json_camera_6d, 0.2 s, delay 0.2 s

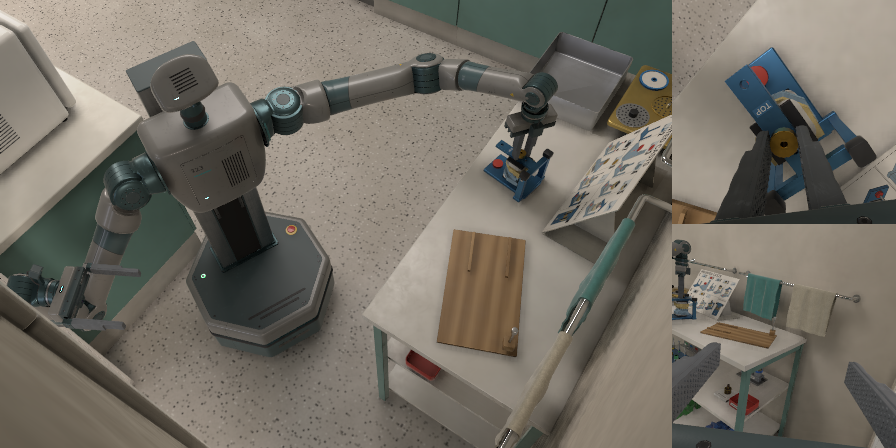R -499 178 1421, 100 7 -4, -8 83 -55, 128. L 547 -210 1752, 8 53 85, 96 -27 7, 26. Base. Camera 1551, -8 -53 -85
{"right": {"position": [-0.499, 0.178, 1.421], "rotation": [-0.001, -0.549, -0.836, -0.079, 0.833, -0.547], "gripper": 0.128}, "left": {"position": [0.547, -0.210, 1.752], "rotation": [-0.270, -0.806, 0.526, 0.959, -0.272, 0.075], "gripper": 0.026}, "base": [0.000, 0.000, 0.000]}

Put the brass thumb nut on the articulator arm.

{"right": {"position": [-0.499, 0.178, 1.421], "rotation": [-0.002, -0.549, -0.836, -0.079, 0.833, -0.547], "gripper": 0.128}, "left": {"position": [0.546, -0.209, 1.753], "rotation": [0.654, -0.671, 0.350, 0.752, 0.525, -0.398], "gripper": 0.000}, "base": [0.000, 0.000, 0.000]}
